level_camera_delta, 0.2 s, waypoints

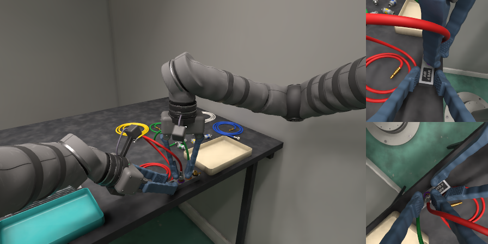R 2 345 481, 0 100 0, -100 0 -9, 14. L -37 372 466, 64 59 49, 61 0 -79, 27. Camera 396, 1 39 92, 100 -1 0

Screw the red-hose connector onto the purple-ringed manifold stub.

R497500500500534500486 L500500500500500500490
